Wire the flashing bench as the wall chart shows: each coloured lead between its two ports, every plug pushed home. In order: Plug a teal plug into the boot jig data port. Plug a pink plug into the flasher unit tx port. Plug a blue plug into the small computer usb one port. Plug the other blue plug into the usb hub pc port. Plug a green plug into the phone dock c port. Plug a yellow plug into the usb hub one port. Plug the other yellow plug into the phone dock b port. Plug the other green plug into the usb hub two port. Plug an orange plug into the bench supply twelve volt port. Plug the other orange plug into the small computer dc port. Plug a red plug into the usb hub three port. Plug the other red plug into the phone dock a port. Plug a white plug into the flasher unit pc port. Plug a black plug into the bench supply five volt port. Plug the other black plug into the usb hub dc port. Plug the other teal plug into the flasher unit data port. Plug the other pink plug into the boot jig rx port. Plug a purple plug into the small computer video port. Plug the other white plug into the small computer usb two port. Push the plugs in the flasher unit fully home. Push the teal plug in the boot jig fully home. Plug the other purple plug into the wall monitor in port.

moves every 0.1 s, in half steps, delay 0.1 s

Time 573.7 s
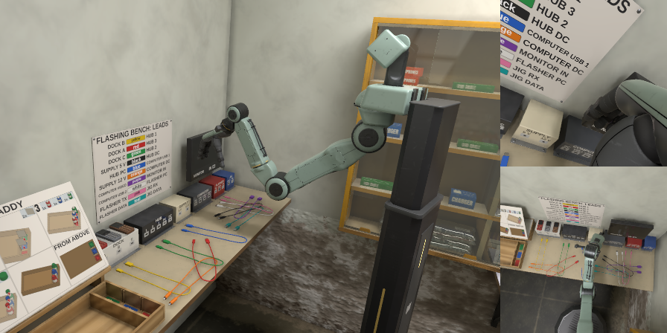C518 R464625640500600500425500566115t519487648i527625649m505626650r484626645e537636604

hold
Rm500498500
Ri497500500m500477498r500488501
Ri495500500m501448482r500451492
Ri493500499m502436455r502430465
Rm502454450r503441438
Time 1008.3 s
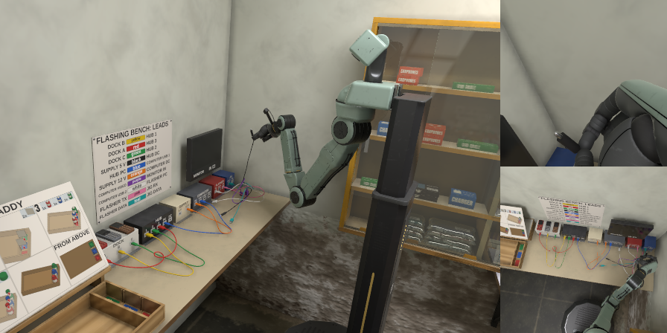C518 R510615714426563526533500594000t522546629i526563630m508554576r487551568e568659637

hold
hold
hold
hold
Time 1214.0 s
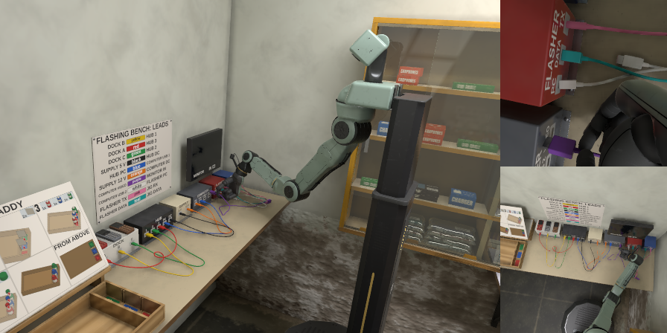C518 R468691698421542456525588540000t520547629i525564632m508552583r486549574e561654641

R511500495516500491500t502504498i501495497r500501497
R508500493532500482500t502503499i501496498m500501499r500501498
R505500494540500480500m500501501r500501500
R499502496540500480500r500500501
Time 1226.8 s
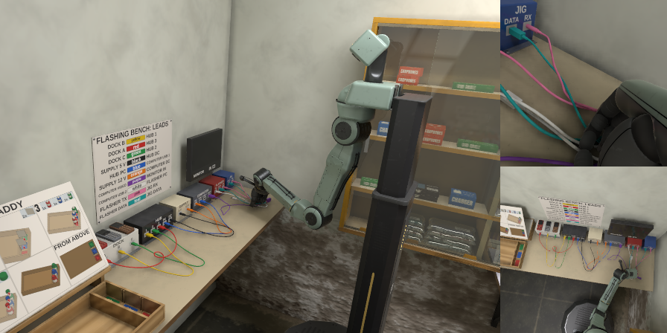C518 R517705705477597509537499593000t523545628i525565630m508552589r486548579e582670611

Rt499504500
hold
R502506499t500499500
R503494497t500500499i500497499m500500498r500500499
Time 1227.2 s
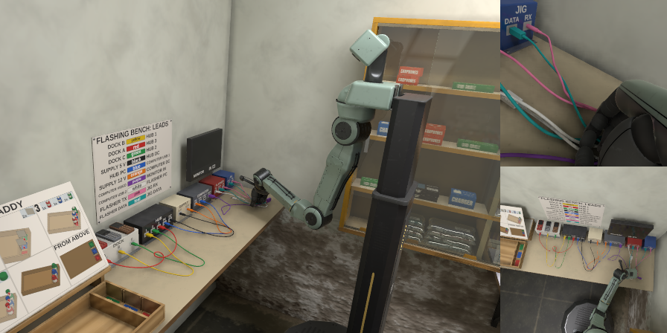C518 R517705705477597509537500593000t523549628i525566630m508552590r486548579e582670611

R510482491t500503498i501495498m500499496r500500496
R523470480
R533468469m500500496r500500496
R533470463m500500496r500500497
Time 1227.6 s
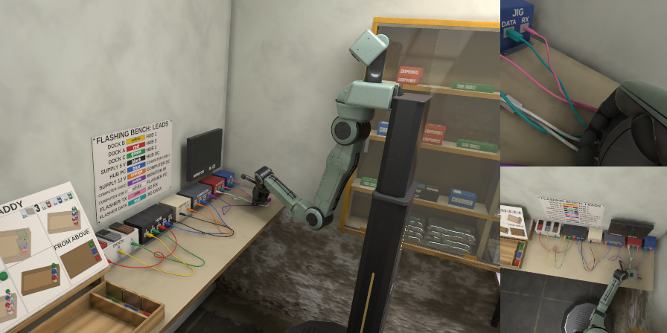C518 R520702703478597509537500593000t523548628i525565630m508552586r486548576e584671609

R524478468m500500496r500500497
R510490484m500500496r500501497
Rm500500496r500501497
Rm500500496r500501497
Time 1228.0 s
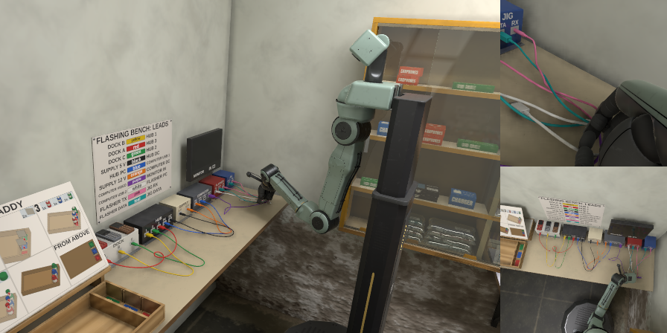C518 R525697697477597509537500593000t523548628i525565630m508552582r486549572e588672605

Rr500501497
Rm500501498
R501496498r500501498
R511478486500496500500m500502498r500502499
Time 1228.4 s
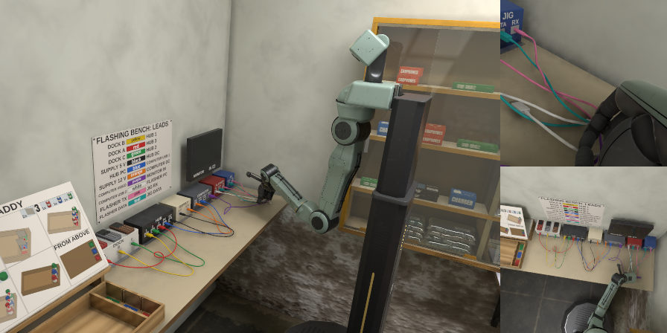C518 R525697697478597509537500593000t523548628i525565630m508552578r486550569e588672605

R519458473500490500500
R510442472500484500500
R494436479500482500500
R472438490498482501500
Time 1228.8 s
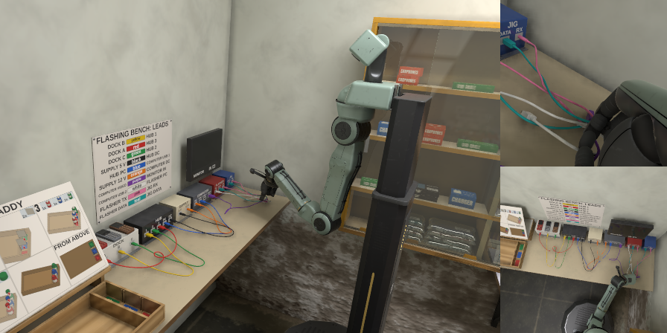C518 R528689693477597508530500595000t523548628i525565630m508554576r486552567e590672603

R458444500498482501500
R467464501
R487488500500496500500
hold
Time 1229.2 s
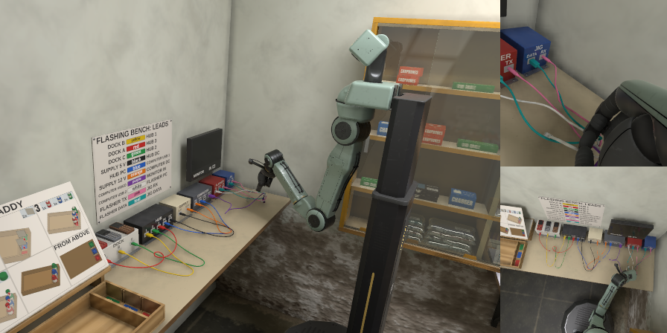C518 R521677691476597505519500598000t523548628i525565630m508554576r486552567e584671608

R502500499
hold
R499500502
R491484513500500508500
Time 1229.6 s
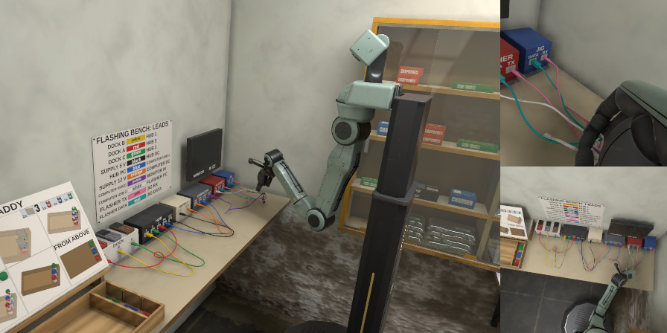C518 R521677691476597505519500598000t523548628i525565630m508554576r486552567e585671608

R481462529504500520500
R476450532506496525500
R476448524506490527500
R485462513504492520500
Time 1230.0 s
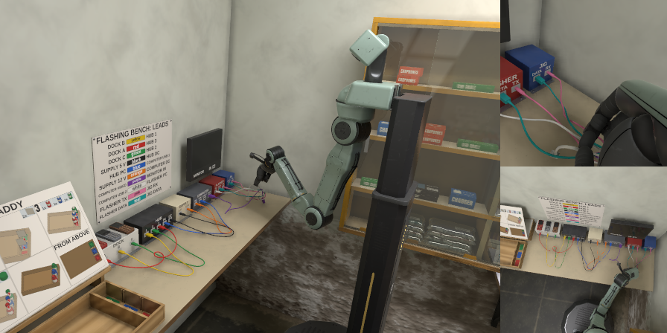C518 R517670696464593506517500599000t523548628i525565630m508554576r486552567e583670611

hold
hold
hold
hold
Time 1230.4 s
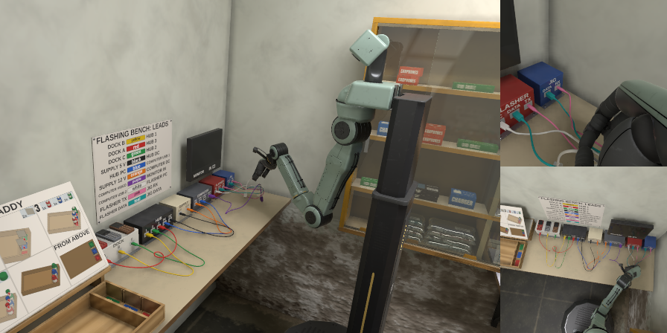C518 R514666697456590506514500599000t523548628i525565630m508554576r486552567e583670613

hold
hold
hold
R506500513500514500500
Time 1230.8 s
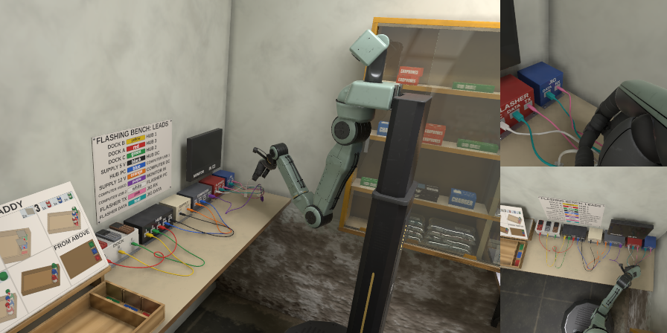C518 R514666697456590506514500599000t523548628i525565630m508554576r486552567e583670613

R514500527500530500500
R516500533500536500500
R515498531502534499500
R510498518501522498500
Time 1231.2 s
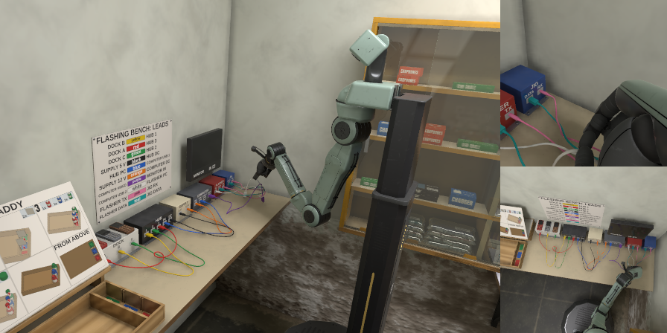C518 R517666703458590513531501595000t523548628i525565630m508554576r486552567e581669614

hold
hold
R500500500500500500500
hold
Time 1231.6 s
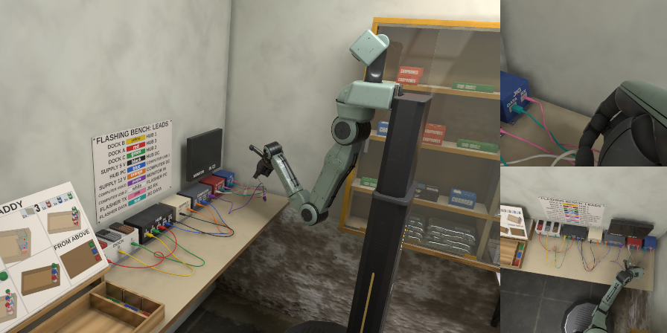C518 R518665705460590518540500592000t523548628i525565630m508554576r486552567e579669616

hold
hold
hold
hold
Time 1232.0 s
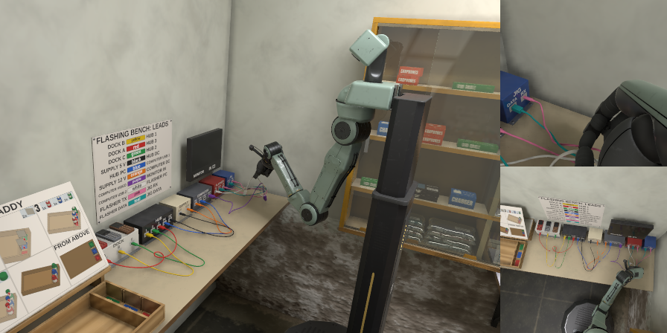C518 R518665705460590518540500592000t523548628i525565630m508554576r486552567e579669616

hold
hold
R497482484500498500500
R492466465500496500500
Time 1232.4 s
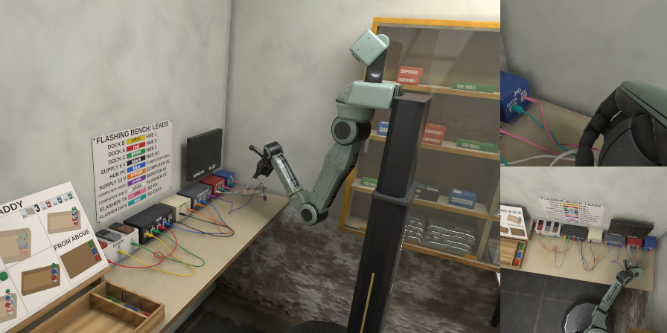C518 R518665705460590518540500592000t523548628i525565630m508554576r486552567e579669616

R483472444497494497500
R479492429496490493500
R483518428495488489500
R489534436495488489500
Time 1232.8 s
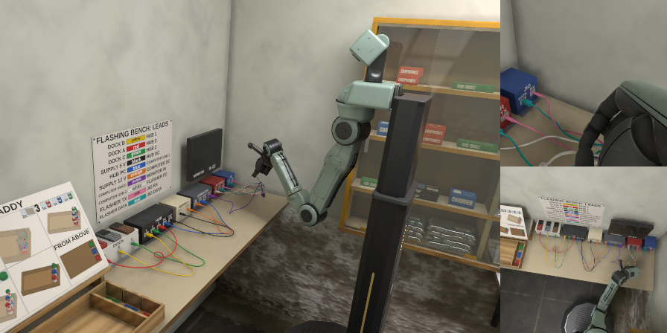C518 R515661694461591515536500593000t523548628i525565630m508554576r486552568e577669613

R495526462496492493500
hold
hold
hold
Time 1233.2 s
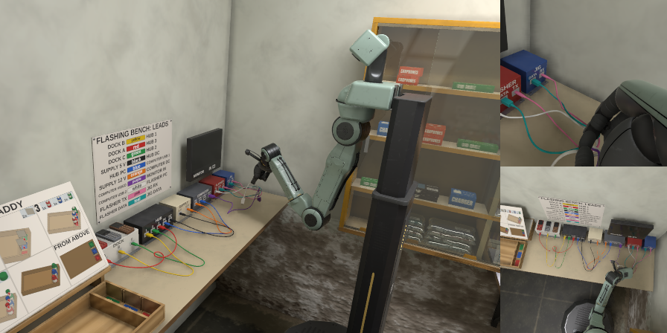C518 R514666685466593511531500595000t523548628i525565630m508554576r486552568e580670609

hold
hold
hold
hold
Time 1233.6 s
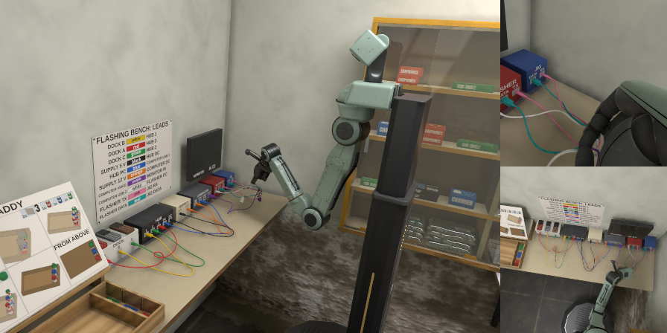C518 R514666685466593511530500595000t523548628i525565630m508554576r486552568e580670609

hold
hold
hold
hold
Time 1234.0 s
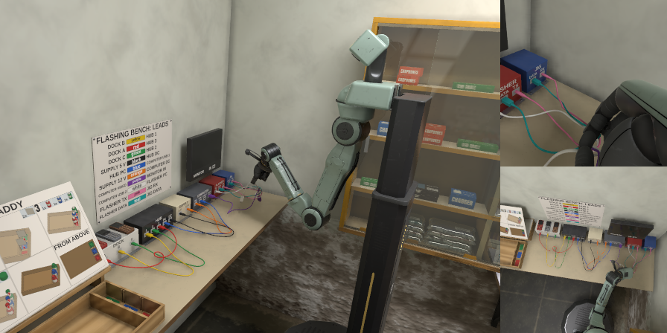C518 R514666685466593511530500595000t523548628i525565630m508554576r486552568e580670609

hold
R505518475499508498500
R509540453499516496500
R512554450499518496500i500495498
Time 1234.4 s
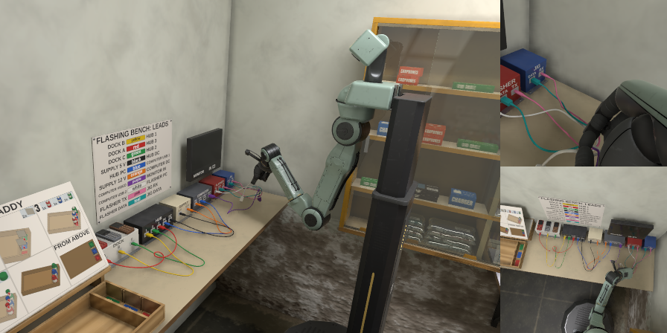C518 R515667683466593511533501594000t523548628i525565630m508554576r486552567e581670607

R513558465499516496500
R515554495498510494500
R520548525496500495500t500504499
R526548544496484495500
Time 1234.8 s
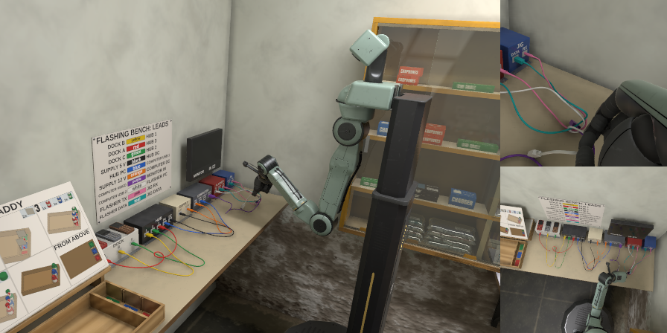C518 R518679676471595514543499590000t523549627i525563630m508554576r486552567e588672601

R528546550499474496500i501497498
R518528532500480500500i501496498
hold
R501498502
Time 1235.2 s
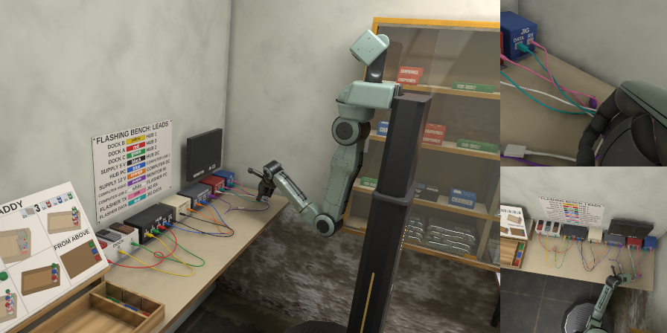C518 R523688685472596508531501595000t522549628i525563631m508554576r486552568e592672600

hold
R498500501
R482512510499492504500t500501499i500499498m500500502r500499502
R463528522497480511500t500495500i499505499m500499507r500497507
